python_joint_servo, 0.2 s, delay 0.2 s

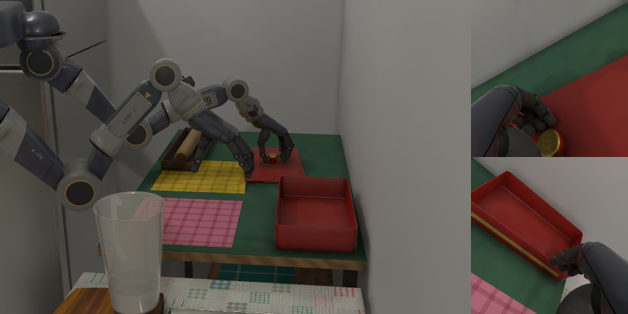R joints -25 50 6 87 -17 -100 11, 577 -51 146, 0 0 -100, 100 0 0, 96, tips 15 -12 123, 21 106 124, 4 106 125, -13 107 122, -28 104 102. L joints 15 52 6 55 -3 -69 -2, 677 381 25, 0 0 -100, -95 -30 0, 41, tips 16 -22 124, 21 -76 125, 4 -79 125, -12 -78 122, -27 -80 109. Torso joints 512. Base. Camera 725 -1260 590, -9 94 -32, 100 10 0
right.servo_j([-0.438, 0.868, 0.112, 1.523, -0.293, -1.753, 0.190])
right.gripper.move(0.096)
right.move_thumb(0.015, -0.012, 0.123)
right.move_index(0.021, 0.106, 0.124)
right.move_middle(0.004, 0.106, 0.125)
right.move_ring(-0.013, 0.107, 0.122)
right.move_little(-0.028, 0.104, 0.102)
left.servo_j([0.256, 0.901, 0.104, 0.961, -0.058, -1.210, -0.039])
left.gripper.move(0.041)
left.move_thumb(0.016, -0.022, 0.124)
left.move_index(0.021, -0.076, 0.125)
left.move_middle(0.004, -0.079, 0.125)
left.move_ring(-0.012, -0.078, 0.122)
left.move_little(-0.027, -0.080, 0.109)
torso.move(0.512)
base.move(0.000, 0.000, 0.000)

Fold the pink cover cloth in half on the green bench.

left.servo_j([0.256, 0.901, 0.104, 0.963, -0.058, -1.211, -0.039])
left.gripper.move(0.034)
left.move_thumb(0.015, -0.024, 0.125)
left.move_index(0.021, -0.071, 0.125)
left.move_middle(0.004, -0.073, 0.125)
left.move_ring(-0.012, -0.072, 0.122)
left.move_little(-0.027, -0.074, 0.109)
